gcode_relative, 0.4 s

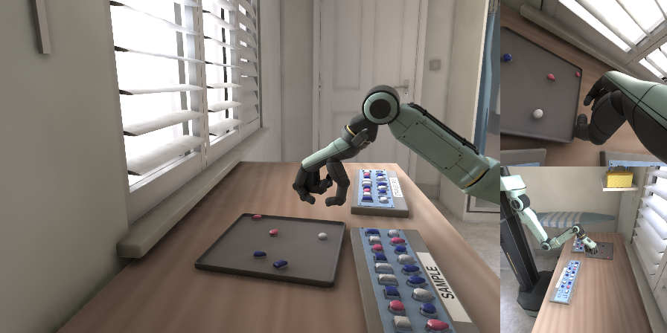R 637 8 50, -1 0 -100, 96 -28 -1, 11, tips 22 35 129, 23 78 131, 8 52 89, -14 49 80. Base. Camera 534 832 333, 31 -93 -22, -95 -31 -3

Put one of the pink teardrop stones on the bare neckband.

G91 G1 X62.2 Y60.9 Z-10.9 A-0.2 B0.0 C5.1 S11.3
